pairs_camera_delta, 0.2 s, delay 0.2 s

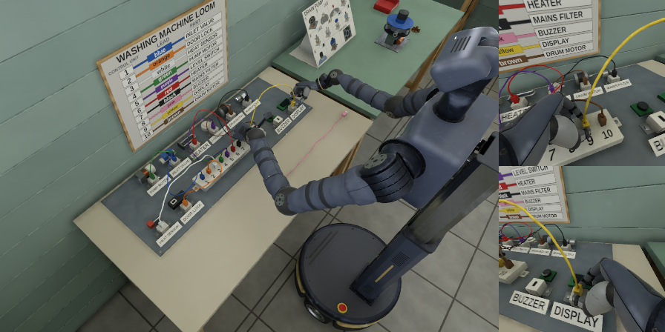R 217 -308 1635, -48 81 32, -74 -58 34, 5, tips 17 33 124, 15 62 126, 7 45 63, -10 43 56, -22 42 51. L 0 -144 1505, 26 17 95, 78 54 -31, 4, tips 17 -35 124, 17 -62 126, 7 -45 65, -10 -42 57, -22 -41 52. Base. Camera 1194, 3 -58 -81

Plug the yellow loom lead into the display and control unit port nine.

R: position x=+0 y=+1 z=+1 rotation rx=+0.0 ry=+0.3 rz=-0.2 grip=+9 thumb thumb_x=-1 thumb_y=-7 thumb_z=+0 index index_x=+0 index_y=+6 index_z=+0 middle middle_x=+0 middle_y=+0 middle_z=+2 ring ring_x=+0 ring_y=-1 ring_z=+2 little little_x=+0 little_y=-1 little_z=+1 | L: position x=+0 y=+1 z=+1 grip=+14 thumb thumb_x=-3 thumb_y=+11 thumb_z=+1 index index_x=-2 index_y=-8 index_z=+0 middle middle_x=+0 middle_y=+1 middle_z=+6 ring ring_x=+0 ring_y=+2 ring_z=+6 little little_x=+1 little_y=+2 little_z=+7
